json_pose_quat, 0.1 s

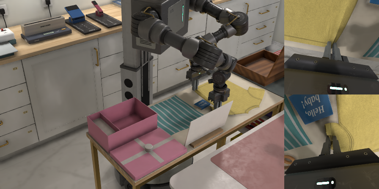R 453 -140 15, 0 0 -100, 40 91 0, 9. L 265 12 14, 1 0 -100, -40 -92 -1, 7. Base. Camera 859 -1616 1053, -43 73 -54, 87 50 -1
{"right": {"position": [0.453, -0.140, 0.015], "rotation": [0.001, 0.206, 0.979, 0.000], "gripper": 0.009}, "left": {"position": [0.265, 0.012, 0.014], "rotation": [0.002, -0.979, 0.205, -0.004], "gripper": 0.007}, "base": [0.000, 0.000, 0.000]}

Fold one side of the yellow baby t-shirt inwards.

{"right": {"position": [0.453, -0.140, 0.012], "gripper": 0.006}, "left": {"position": [0.265, 0.012, 0.012], "gripper": 0.004}}
